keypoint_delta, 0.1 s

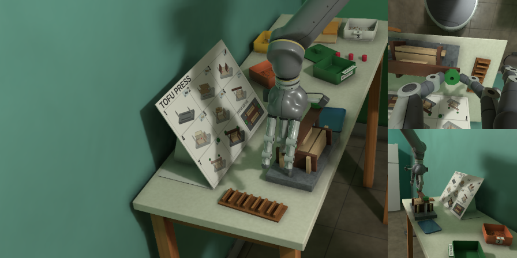R 151 870 1195, 0 100 0, -42 0 -91, 30, tips 0 -29 175, 30 112 166, 0 24 177, -30 108 170. Base. Camera 1015, -7 55 83, 99 12 0

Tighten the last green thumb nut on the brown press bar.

R501500499506500478493500524t500512496i500492505m500482494r500501499 B500500500
